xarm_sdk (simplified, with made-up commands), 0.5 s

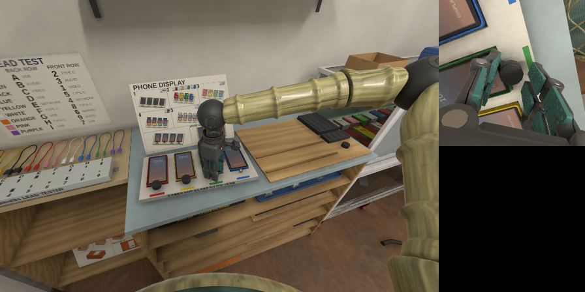R 565 22 906, 0 0 -100, -93 37 0, 41. Base. Camera 135 0 1389, 76 0 -65, 1 -100 0
arm.set_servo_cartesian([565.4, 22.4, 906.1, 179.8, 0.0, -111.5])
arm.set_gripper_position(313)
base.move(0.0, 0.0, 0.0)

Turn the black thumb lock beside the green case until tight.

arm.set_servo_cartesian([565.8, 22.5, 905.8, 179.9, -0.3, -111.7])
arm.set_gripper_position(200)
base.move(-0.1, 0.1, 0.0)
